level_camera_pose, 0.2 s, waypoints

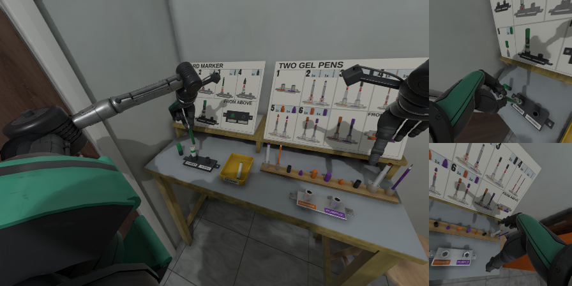R 356 266 305, 0 100 0, 71 0 70, 96, tips 15 -12 123, 21 106 124, 4 106 125, -13 107 122, -28 104 102. L -129 303 554, 1 100 0, 60 -1 -80, 4, tips 15 -37 124, 24 -54 126, 6 -57 125, -10 -42 58, -22 -41 52. Base. Camera 493, -6 58 81, 99 10 0
R589566326500600500571500570096t500500500i500500500m500500500r500500500l500500500 L468576388501600500560499420004t500500500i500500500m500500500r500500500l500500500 B500500500

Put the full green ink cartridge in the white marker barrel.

L465578390500600500559501419001t501493498i500503498m500503498l500499500 B499500500
